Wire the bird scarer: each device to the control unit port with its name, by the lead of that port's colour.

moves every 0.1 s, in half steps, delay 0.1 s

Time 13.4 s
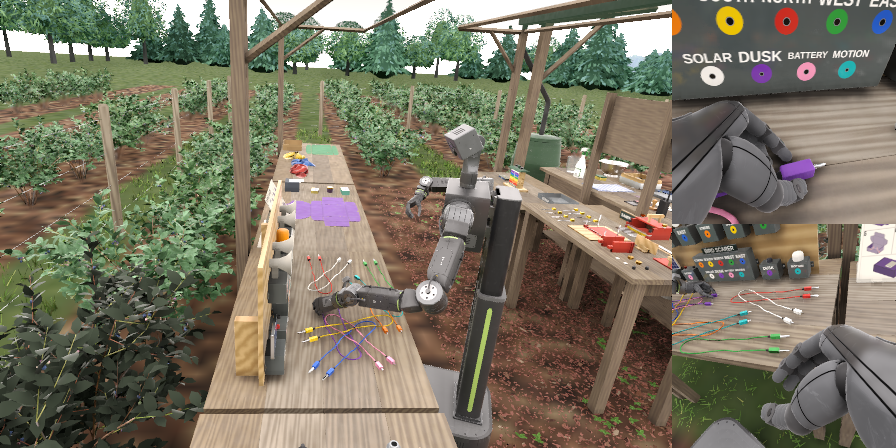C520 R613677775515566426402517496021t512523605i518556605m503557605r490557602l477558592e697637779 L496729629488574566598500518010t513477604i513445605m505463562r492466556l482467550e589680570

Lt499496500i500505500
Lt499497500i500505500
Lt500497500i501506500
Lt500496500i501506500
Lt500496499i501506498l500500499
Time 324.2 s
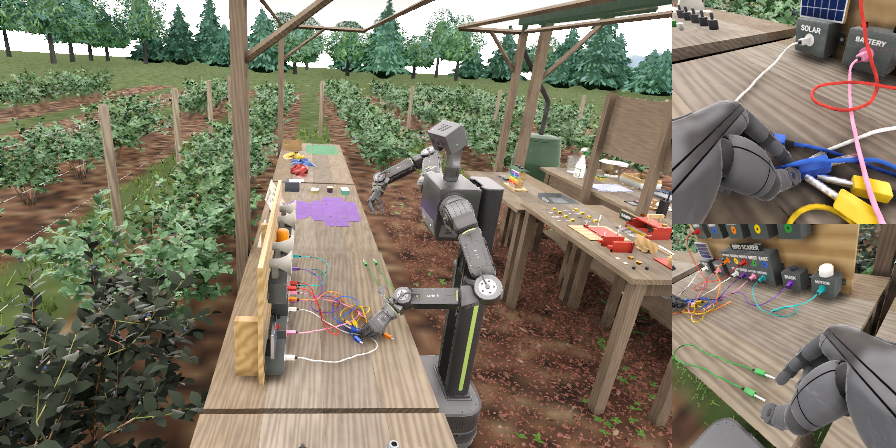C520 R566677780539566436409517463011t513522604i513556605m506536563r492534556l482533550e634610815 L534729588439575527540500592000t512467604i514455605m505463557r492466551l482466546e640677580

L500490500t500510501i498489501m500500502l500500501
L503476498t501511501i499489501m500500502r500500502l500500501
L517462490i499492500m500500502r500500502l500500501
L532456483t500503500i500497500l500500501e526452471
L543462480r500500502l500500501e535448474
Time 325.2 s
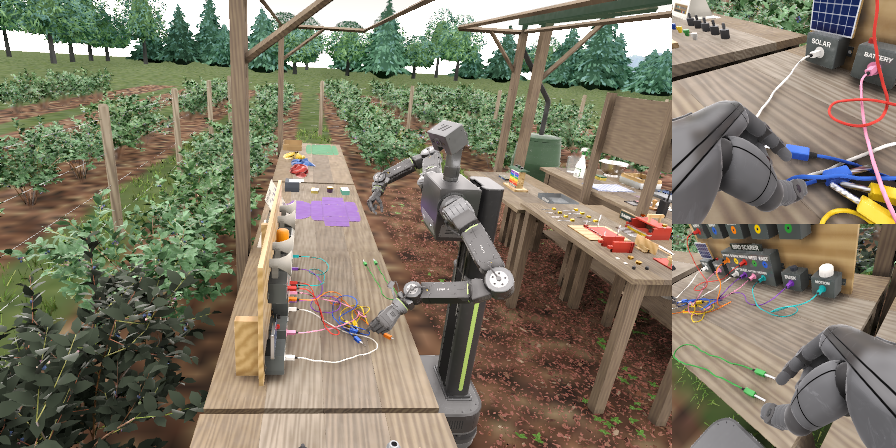C520 R566677780539566436409517463011t513522604i513556605m506536563r492534556l482533550e634610815 L542721585439575527540500592012t512477604i513443606m506463562r492466555l482467549e647667575

hold
L467504492500512500500t500497500i500504500
L439508486500522500500t500496499i500505499
L434516482501522502500t501488497i502513496m500500499r500500498l500500498
L450524483t500499500i500503500m500500501r499500500l499500500
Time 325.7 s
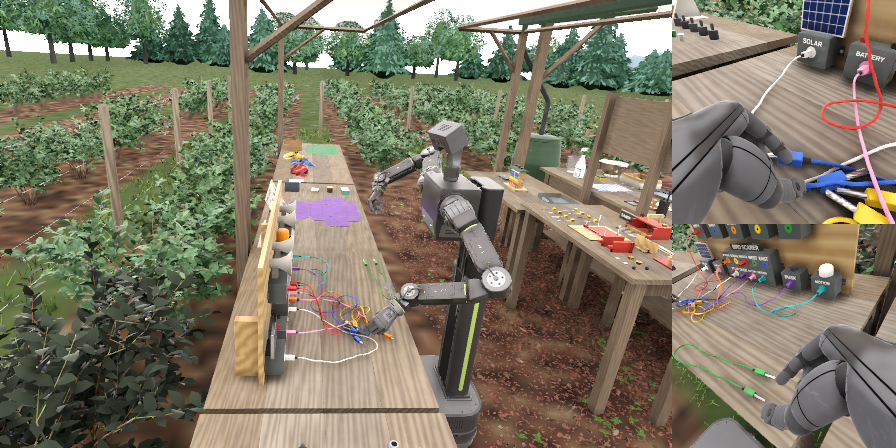C520 R566677780539566436409517463011t513522604i513556605m506536563r492534556l482533550e634610815 L535722584441574532547500588004t513473604i513449605m506463562r492466555l482467550e641666573

L472526489500506500500t501492498i501508498m500500499r500500499l500500499e472510499
L489522498t500505502i499494502m500500501r500500501l500500501
L502516509
L509510516t499507501i499491501
L514506522t499505500
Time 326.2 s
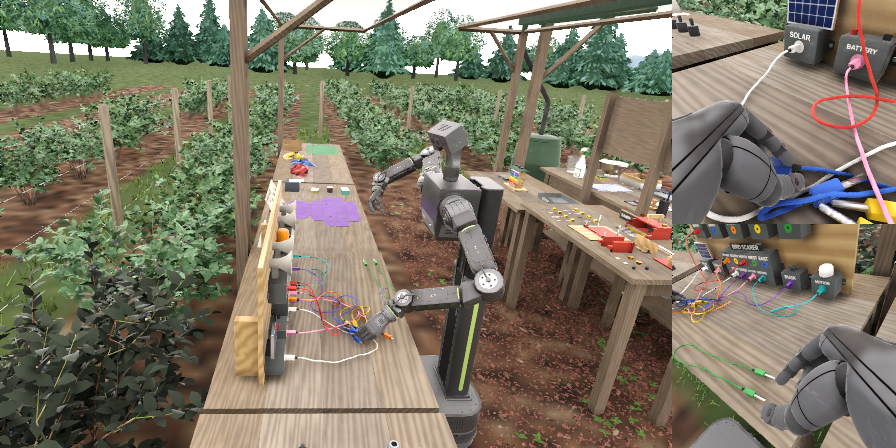C520 R566677780539566436409517463011t513522604i513556605m506536563r492534556l482533550e634610815 L532726583442574533550500587006t513474605i513447605m506463562r492466555l482467550e638669574

L516506525i500496500
L514510522t500502500
L510516517i499498500
L503514510i499499500
L496512508
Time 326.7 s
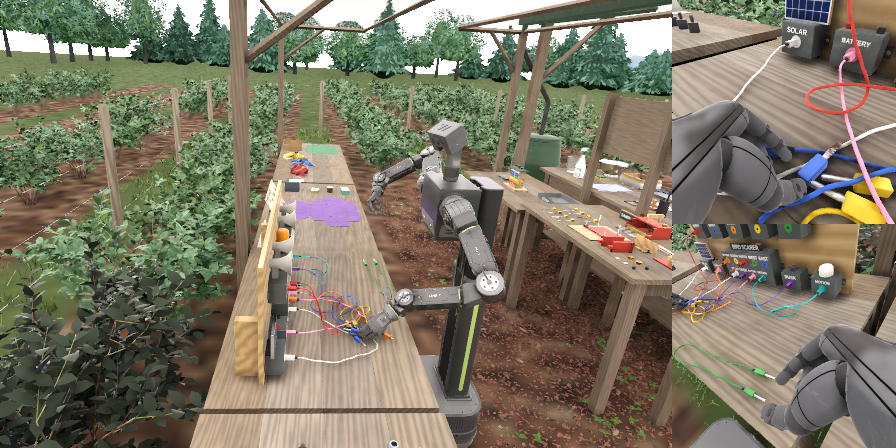C520 R566677780539566436409517463011t513522604i513556605m506536563r492534556l482533550e634610815 L534728587442575533550500587011t513477604i513443605m506463562r492466555l482467550e640672576

L489506508
L486504511
L483502510
L483500510
L486500508t500501500
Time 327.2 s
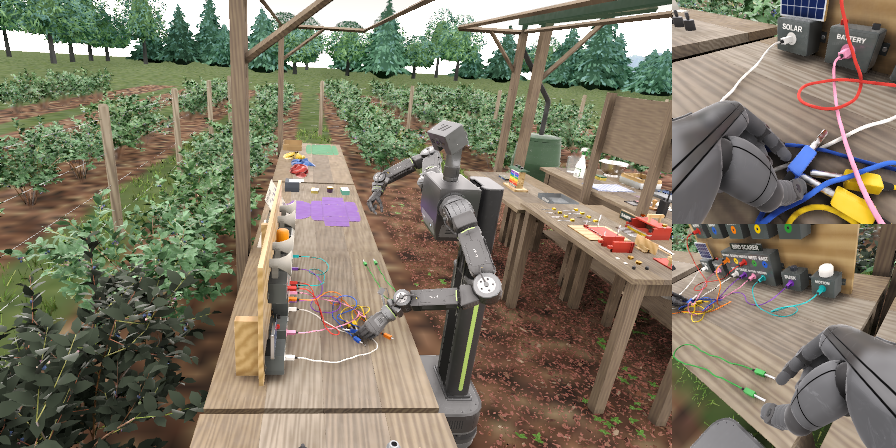C520 R566677780539566436409517463011t513522604i513556605m506536563r492534556l482533550e634610815 L531729589442574533550500587011t513477604i512443605m506463562r492466555l482467550e637674577

hold
hold
hold
hold
L500500500
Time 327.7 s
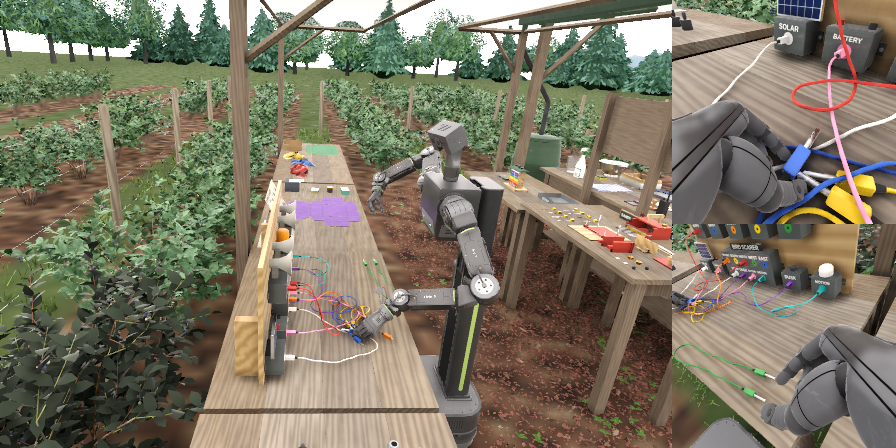C520 R566677780539566436409517463011t513522604i513556605m506536563r492534556l482533550e634610815 L530729590442575533550500587012t513478604i512443605m506463562r492466555l482467550e636675578

L500500500500494500500
L500498500500482500500t500500501e499520516
L500498500500470500500
L500498503501460502500
L500498503500456500500t500499500
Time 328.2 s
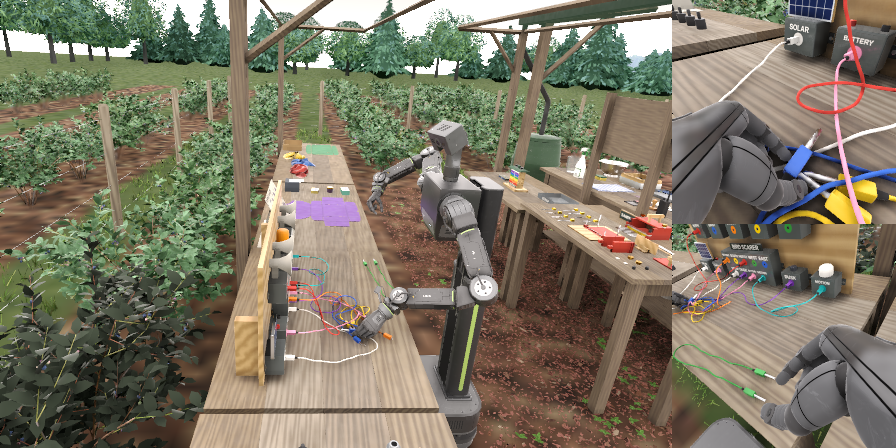C520 R566677780539566436409517463011t513522604i513556605m506536563r492534556l482533550e634610815 L530729590438574524536500593012t513478605i512443605m506463562r492466555l482467550e636679581

L500498503500452500500
L500498503500454500500e482554559
L500498503500456500500
L498498501500462500500
L498500501500468500500t500500499
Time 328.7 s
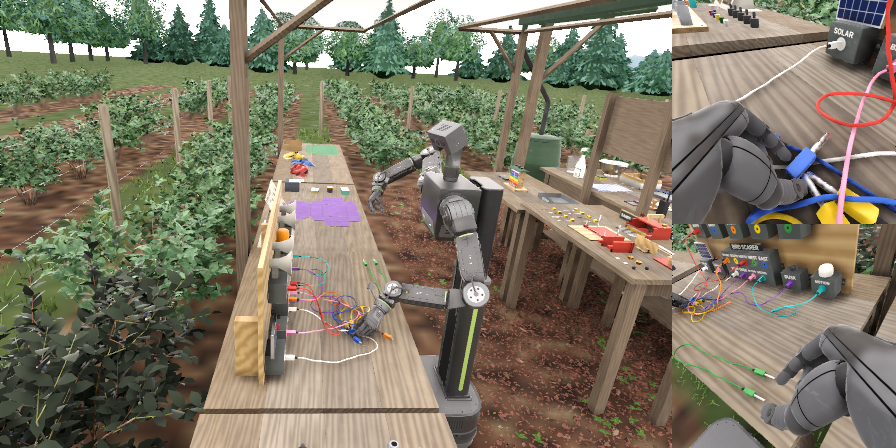C520 R566677780539566436409517463011t513522604i513556605m506536563r492534556l482533550e634610815 L529729590434575505507500600011t512477605i512443605m506463562r492466555l482467550e633690593

L498500501500478500500
hold
L502500499498494501500
hold
Lt500496500i500504500
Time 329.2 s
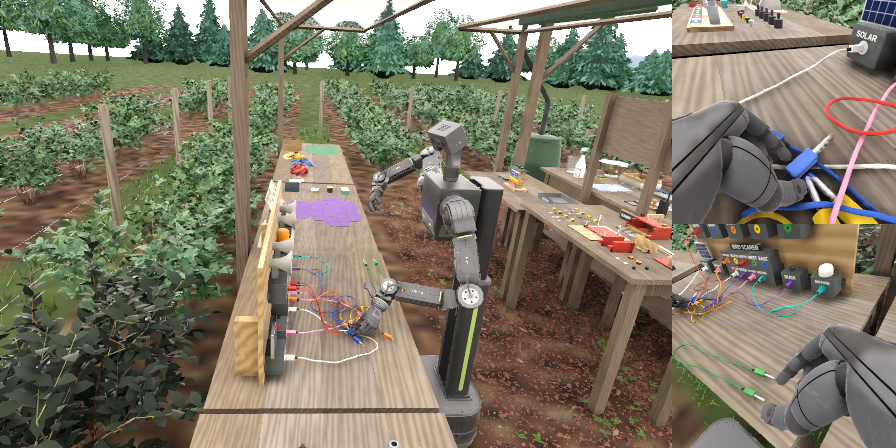C520 R566677780539566436409517463011t513522604i513556605m506536563r492534556l482533550e634610815 L529729590433574499499500600011t513477604i512443605m506463562r492466555l482467550e631693597

hold
hold
Lt500497500i501504500
Lt500497500i501504500
Lt500502500
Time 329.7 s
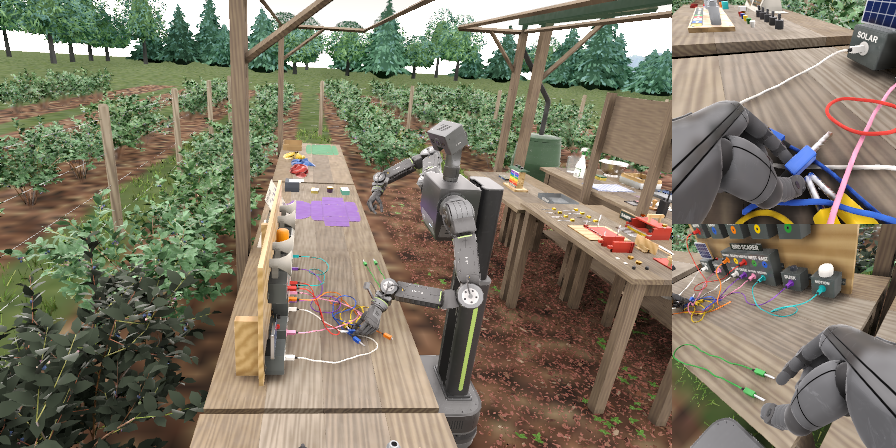C520 R566677780539566436409517463011t513522604i513556605m506536563r492534556l482533550e634610815 L529729590433574499499500600006t513474604i513448605m506463562r492466555l482467550e631693597

Lt500496499i500504499
Lt501487496i502512496m500500498r500500498l500500498
Lt502479493i503518492m500500497
Lt502479492i503519491r500500497l501500498
Lm500500497l501499498
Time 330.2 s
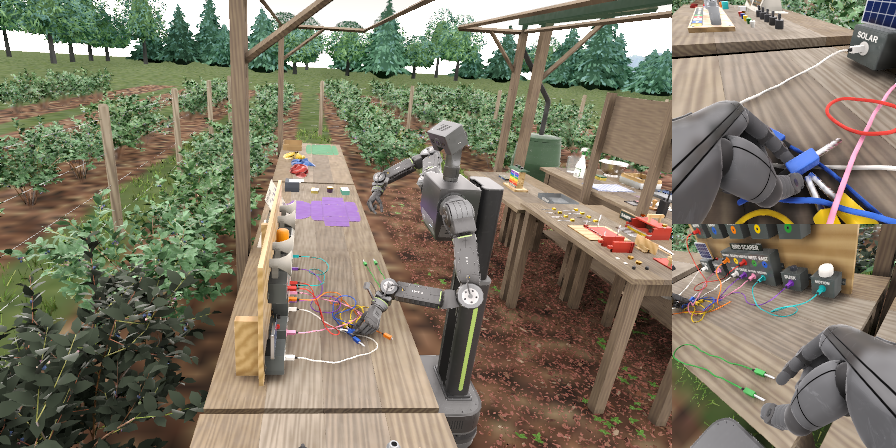C520 R566677780539566436409517463011t513522604i513556605m506536563r492534556l482533550e634610815 L529729590433574499499500600001t512471604i516451605m506463560r492466553l482467548e631693597

Lm500500497r500500498
Li495516493r500500498l500500498
Li493514494m500500497r500500498l500500498
hold
Li501520491m500500498r500500498l500500498
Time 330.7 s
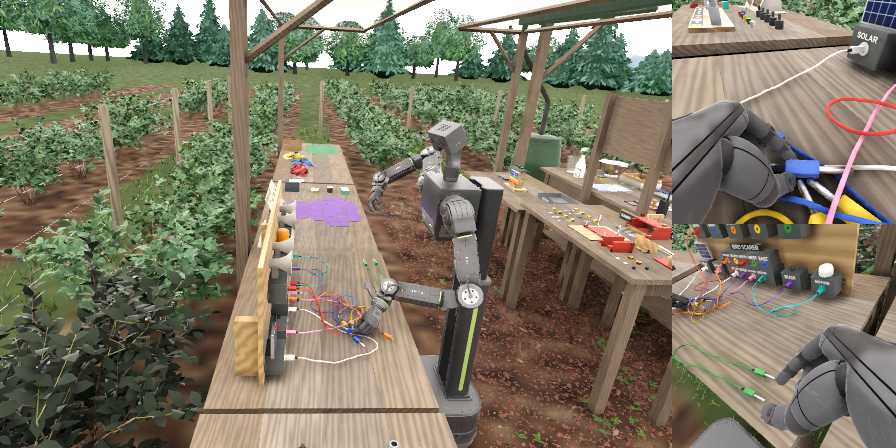C520 R566677780539566436409517463011t513522604i513556605m506536563r492534556l482533550e634610815 L529729590433574499499500600000t508468602i513449605m506463556r492466550l482467545e631693597

Lt506486496i503518493m500500498r500500498
Lt506485495m500500498l500499498
Lr499499498
L500500497i504518493m500499499
hold
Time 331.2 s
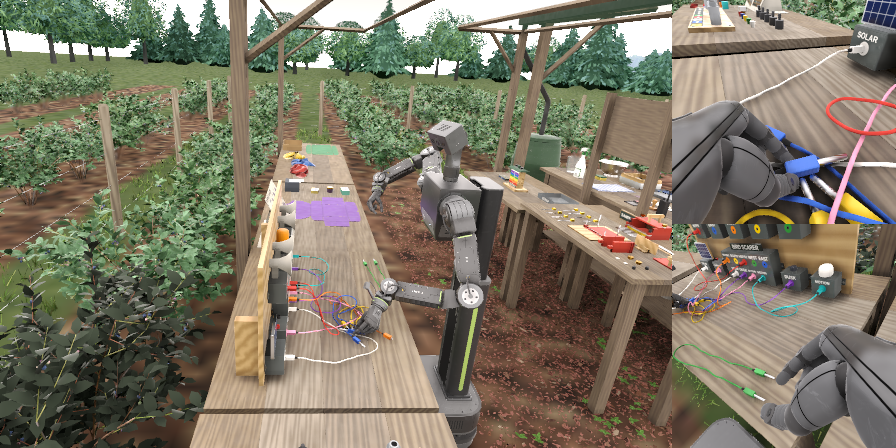C520 R566677780539566436409517463011t513522604i513556605m506536563r492534556l482533550e634610815 L529729590433574499499500600001t509470603i514450605m506463553r492465548l482466543e631693597

hold
hold
hold
Li492513494r500499499l500499500
hold
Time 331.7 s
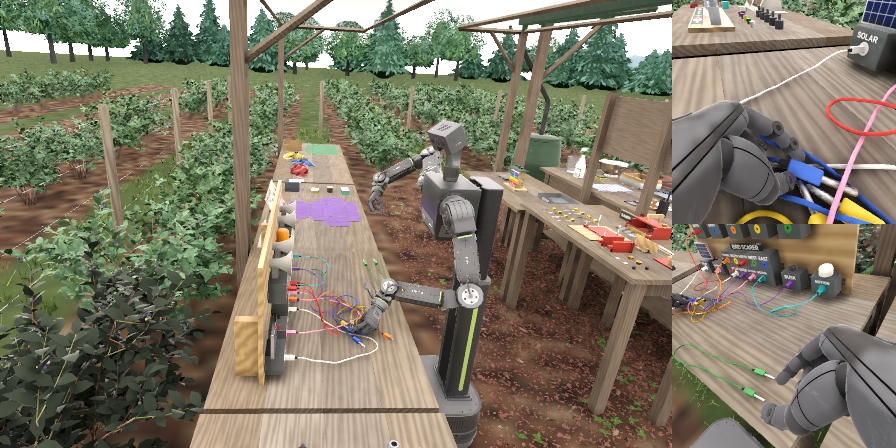C520 R566677780539566436409517463011t513522604i513556605m506536563r492534556l482533550e634610815 L529729589433574499499500600000t508467603i523454605m506462553r491465547l482465543e631693597

Lt506489497i493512495m500500499
Lt507486495i500518492r500499500
Lt507484495i504520492
Lt506481493i504522491
Lt506482493i504520491
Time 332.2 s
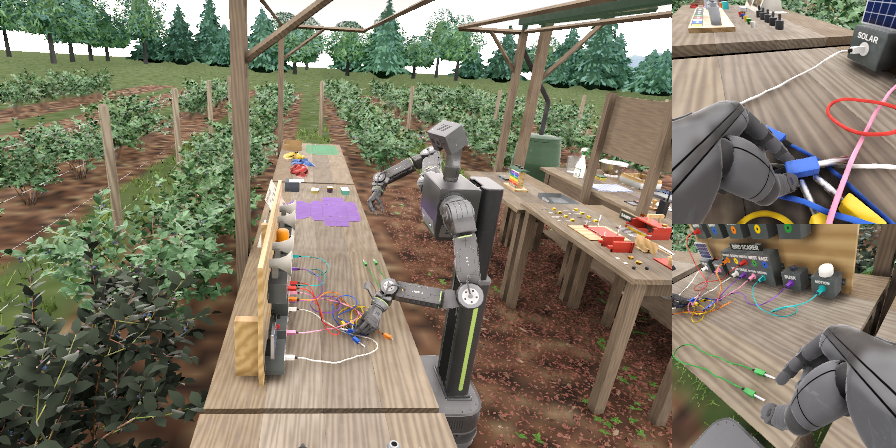C520 R566677780539566436409517463011t513522604i513556605m506536563r492534556l482533550e634610815 L529729589433574499499500600001t508469604i513450606m506462552r491464547l482465543e631693597

L504498499t506480492i504522490
L509496498
L516494498t506482494i503520492
L522490499t506483494
L526476498504502502500e526482481
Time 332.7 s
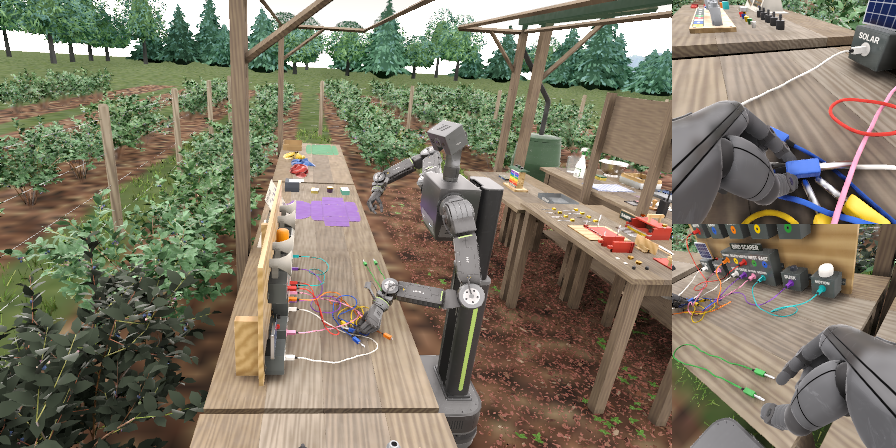C520 R566677780539566436409517463011t513522604i513556605m506536563r492534556l482533550e634610815 L531728589433574499499500600000t508469604i515451606m506462552r491464547l482465543e633692596

L523458498506508505500
L510432503514514512500
L493412510523520518500
L474394522531524522500e504460452
L459386536537526522500t507480492i503522490e488462451
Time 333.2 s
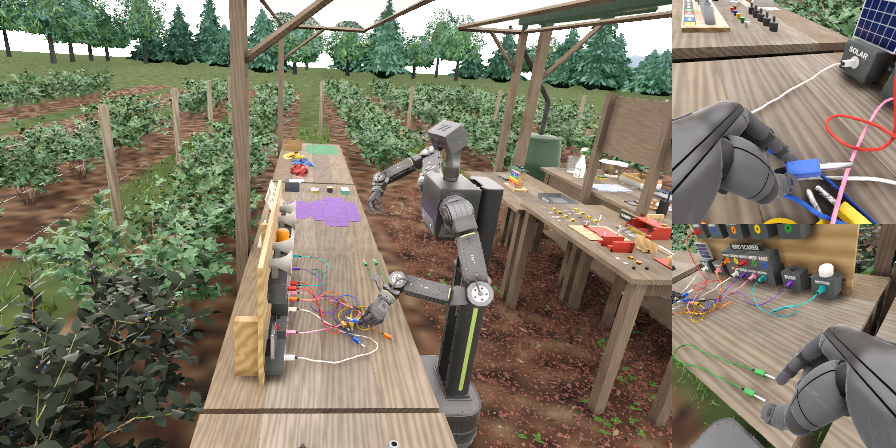C520 R566677780539566436409517463011t513522604i513556605m506536563r492534556l482533550e634610815 L531715591428568513509490599000t508469604i515451606m506462552r491464547l482465543e638686590

L451388552546526521500t507479492e469470458
L446396565550526517500e454482469
L446414578557522512500e444496485
L450438590559520506500e437508500
L456458601564516499500e434518515
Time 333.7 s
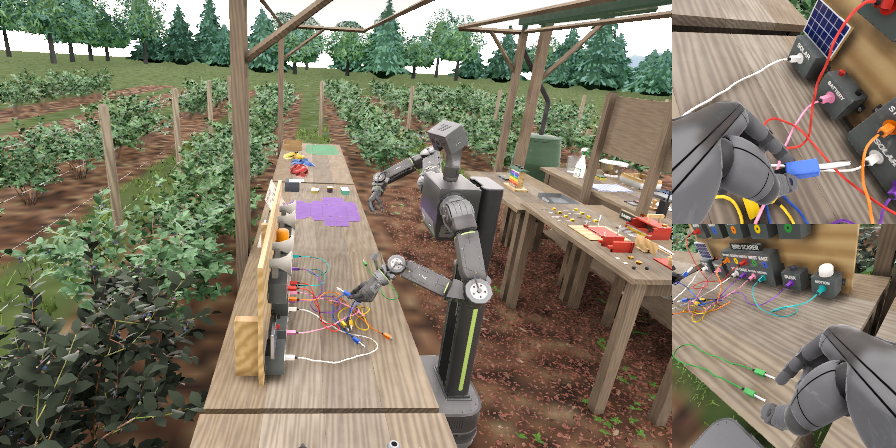C520 R566677780539566436409517463011t513522604i513556605m506536563r492534556l482533550e634610815 L521696605426550545526460588001t507470604i513451606m506462552r491464547l482465543e629683584

L460474610565514494500e433526528
L465486616566512488500
L466494621565510484500e427528540
L462502626563506478500e420522540
L456508628562504473500e413514538
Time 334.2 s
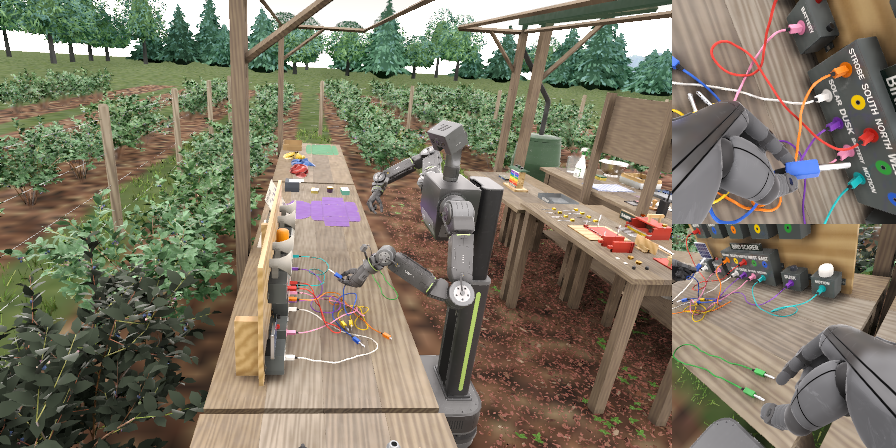C520 R566677780539566436409517463011t513522604i513556605m506536563r492534556l482533550e634610815 L513692628433531568526425560000t507470604i513451606m506462552r491464547l482465543e616689591

L445520624557498470500e405510544
L432530619552494466500e400514563
L419540611547490462500e395514584
L408544604541488462500
L408542594534484462500
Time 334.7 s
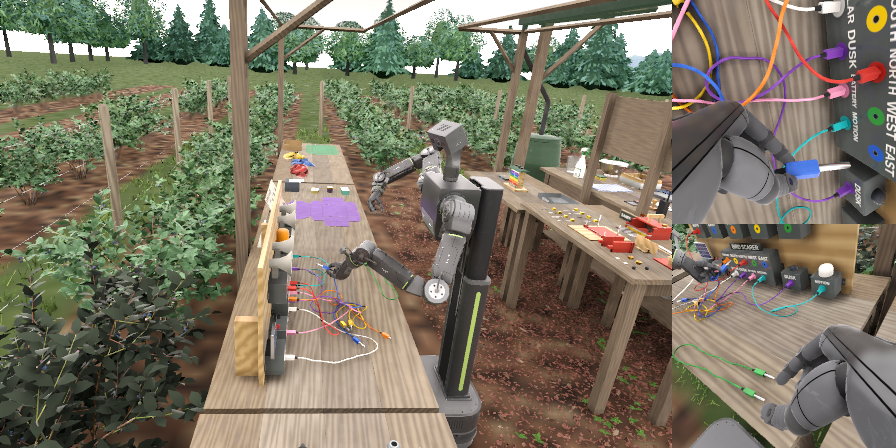C520 R566677780539566436409517463011t513522604i513556605m506536563r492534556l482533550e634610815 L497698653435519574503404527000t507470604i513451606m506462552r491464547l482465543e596691603

L411538582525482464500
L421528562518482467500
L432518546511484472500
L446510525507488480500
L461502512503492488500
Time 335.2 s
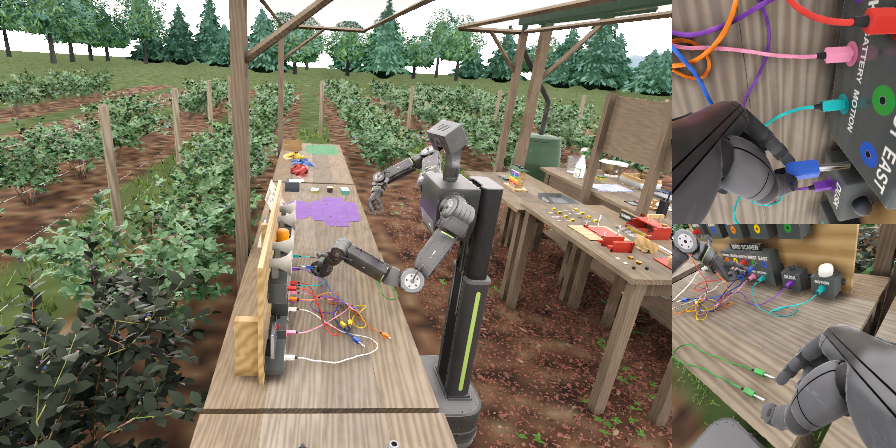C520 R566677780539566436409517463011t513522604i513556605m506536563r492534556l482533550e634610815 L484703663432524570482403516000t507470604i513451606m506462552r491464547l482465543e579688618

L474500502500494493500
L485498496
L492498496
hold
hold
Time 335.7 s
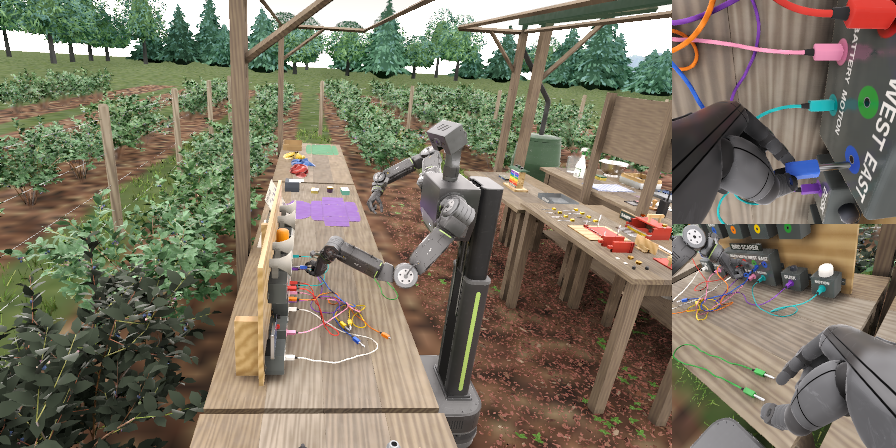C520 R566677780539566436409517463011t513522604i513556605m506536563r492534556l482533550e635610815 L480703663432526568479404516000t507470604i513451606m506462552r491464547l482465543e576686620

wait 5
L504498499
hold
hold
hold
L500498497
hold
hold
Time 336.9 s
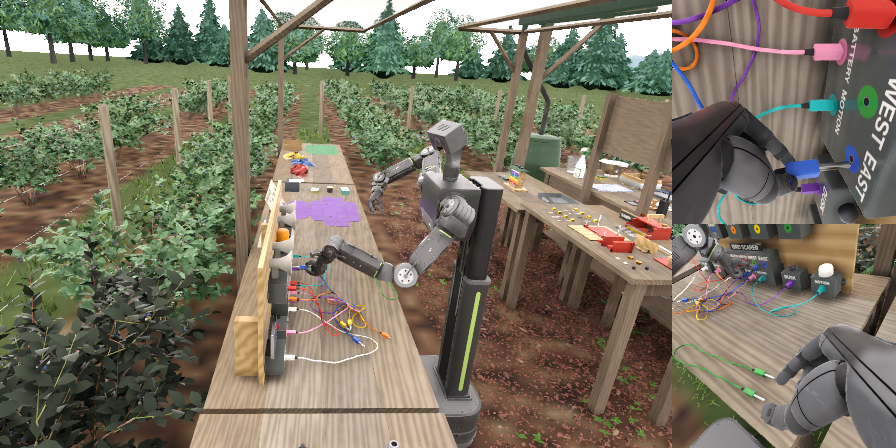C520 R566677780539566436409517463011t513522604i513556605m506536563r492534556l482533550e634610815 L480703663431526568479404516000t507470604i513451606m506462552r491464547l482465543e576686620

L498504504502498496500e492492499
L496512508501498492500e483486500
L493514510500498490500e480484497
L492510506e482484496
L492504503e485488496
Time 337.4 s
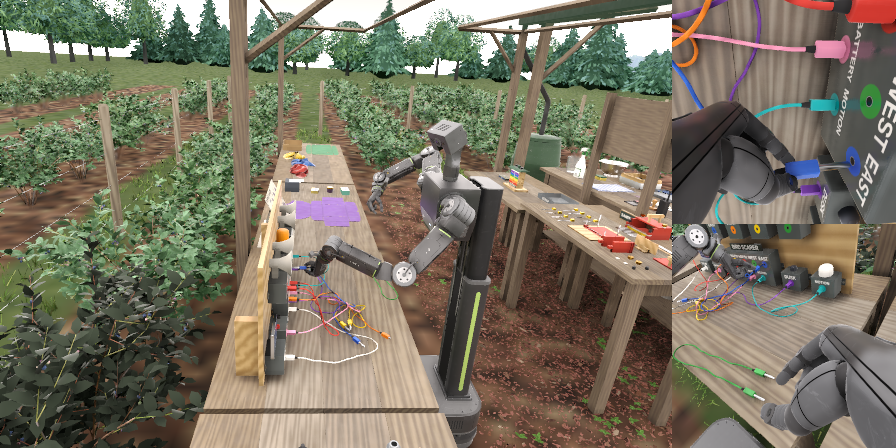C520 R566677780539566436409517463011t513522604i513556605m506536563r492534556l482533550e634610815 L479704665432529567475404516000t507470604i513451606m506462552r491464547l482465543e573684620

L493502500
L493500498500496500500
L492498493501494502500
L494498489501490502500
L493496488501488502500
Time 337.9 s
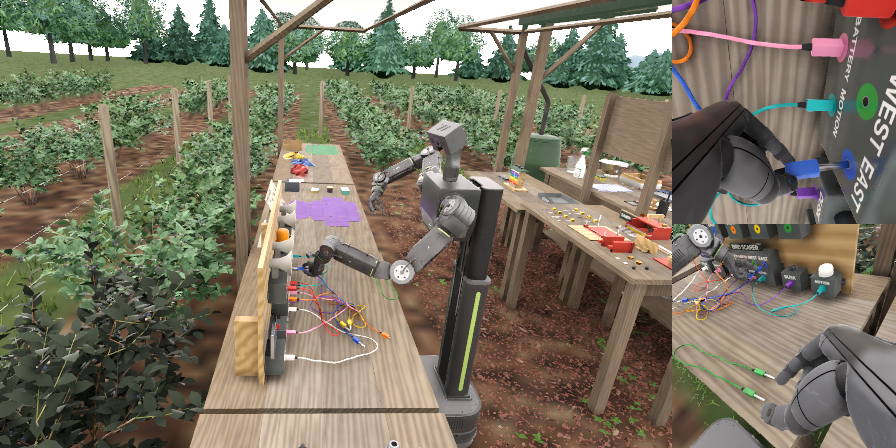C520 R566677780539566436409517463011t513522604i513556605m506536563r492534556l482533550e635610815 L477705664431529566474405515000t507470604i513451606m506462552r491464547l482465543e572683620

hold
hold
hold
hold
L493498498
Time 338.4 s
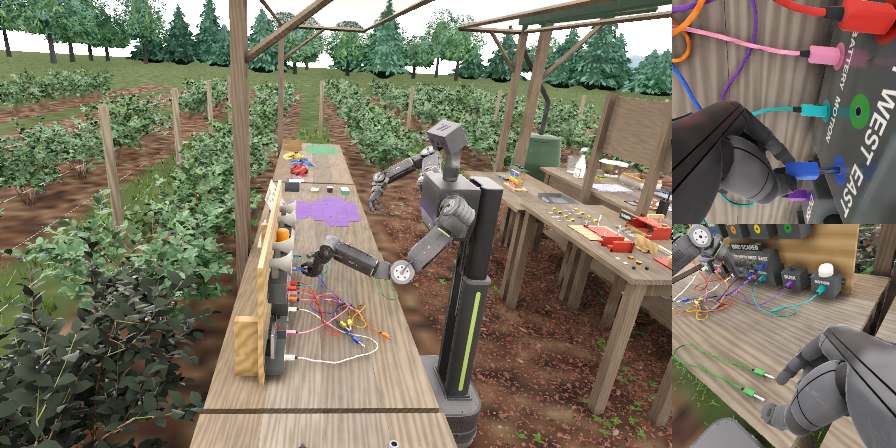C520 R566677780539566436409517463011t513522604i513556605m506536563r492534556l482533550e635610815 L476705663428529563474404514000t507469604i513451606m506462552r491464547l482465543e572683620

L488498497500498500500t509474488i506527486
L483498498t509473488i506528485
L482496499500498497500i506529485
L482496499501498494500t510473488
L480496500e476474501
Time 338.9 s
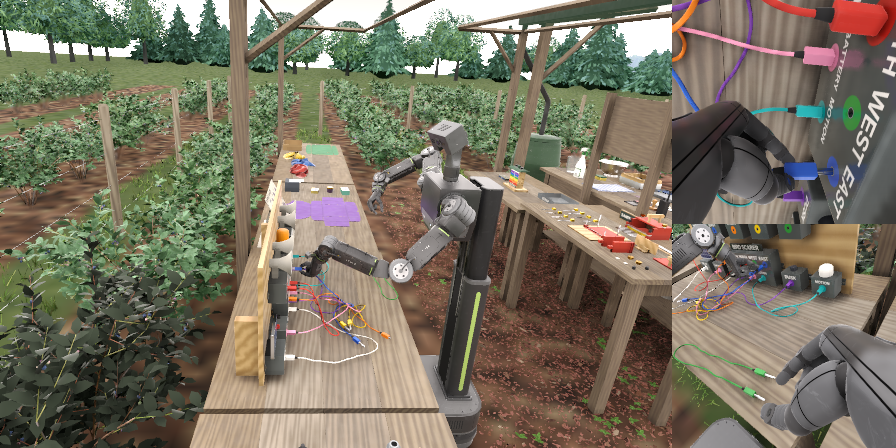C520 R566677780539566436409517463011t513522604i513556605m506536563r492534556l482533550e634610815 L473705663428530562472405513000t505468603i513451606m506462552r491464547l482465543e570681622

L484496499501498494500e478474497
L482494499499498496500e475472496
L478494501501498494500
L477496500
L476498501500498497500
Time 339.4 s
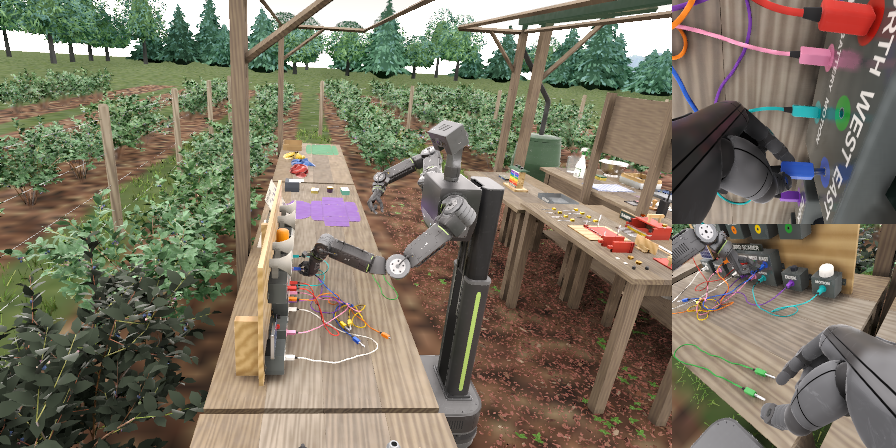C520 R566677780539566436409517463011t513522604i513556605m506536563r492534556l482533550e634610815 L472704663429533562467406513000t502465602i513449606m506462552r491464547l482465543e567677621

L477500500e480478503
L476500501e480476500
L474500499e480476497
L473500500501500502500
L471498502
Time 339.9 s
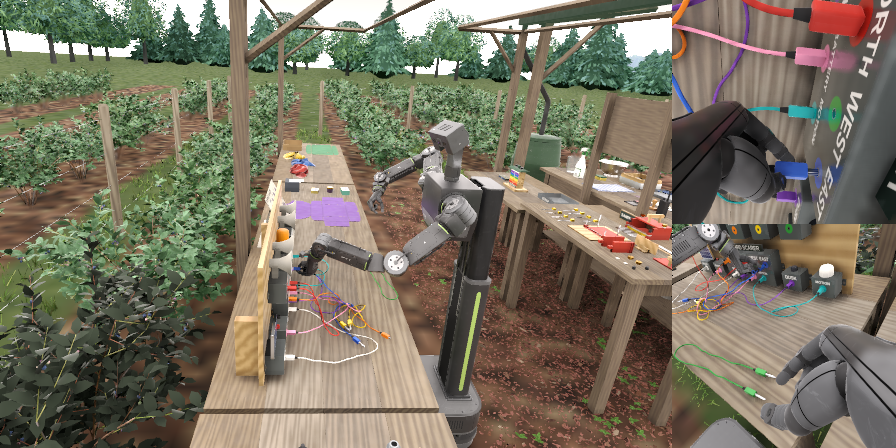C520 R567677780539566436409517463011t513522604i513556605m506536563r492534556l482533550e634610815 L470704662429535562466407513000t498463600i513449606m506462552r491464547l482465543e564674620

hold
Lt517479491i506532483
hold
hold
L499500498
L512500493
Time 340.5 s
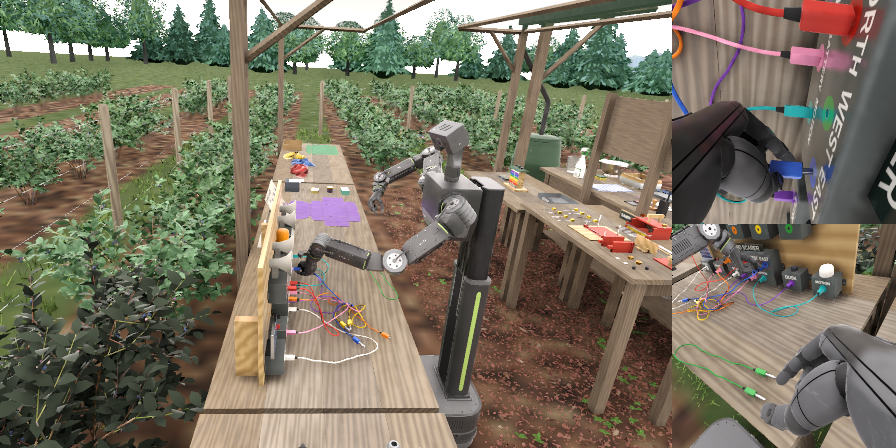C520 R567677780539566436409517463011t513522604i513556605m506536563r492534556l482533550e634610815 L470704662430535562465407513000t497462600i514449606m506462552r491464547l482465543e564673620

L515500494
Li505531484m500500501
Lt515486495i503522489m500501503r500501501l500500501
Lt513500501i500505497m500502506r500501502l500501503
Lt511511503i498494499m499501505r500502507l501503505
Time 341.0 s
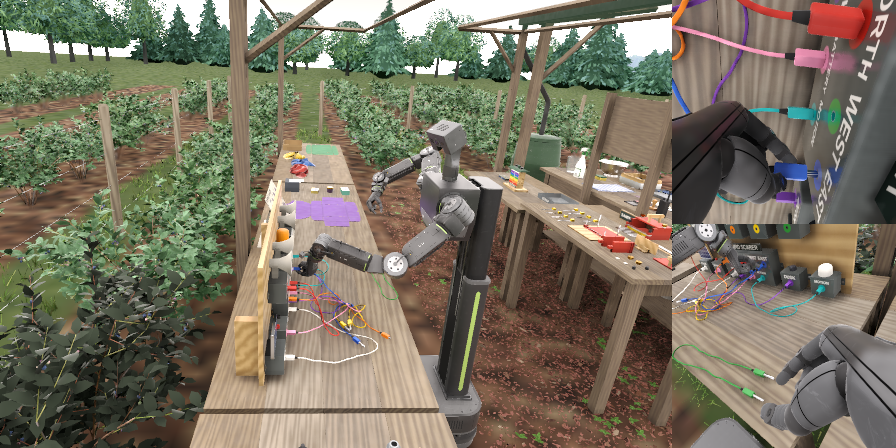C520 R565677780539566436409517463011t513522604i513556605m506536563r492534556l482533550e634610815 L471704662429534562466407513000t499466601i515452606m506463554r491464548l482465543e566676618

Lt512511503i498491500m499501506l501502506
L505498496500500500500t512511502i498492500m500500505
L503500498t506506501m500500504r500501502l500500504
Lt502502500i500499500r500500502l500500503
Lt499499500
